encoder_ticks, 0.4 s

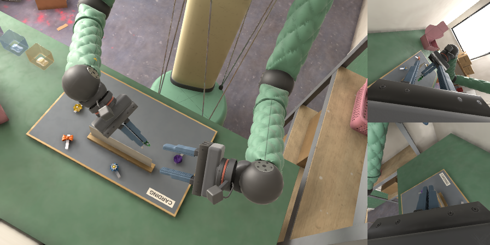R joints 9 25 -8 113 -110 76 -31, 702 -181 1022, 31 77 -55, 84 -49 -22, 3. L joints 30 -1 -15 91 77 -93 161, 780 -104 1126, -16 -93 -33, -78 -8 62, 45. Torso joints 887. Camera 1019 -132 1749, -48 7 -87, -15 97 16
2148,2327,1961,3331,794,2916,1699,3,2387,2033,1880,3079,2924,987,3874,45,887

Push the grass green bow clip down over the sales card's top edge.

2185,2351,1906,3309,796,2926,1552,0,2403,2034,1882,3064,2933,971,3892,45,887
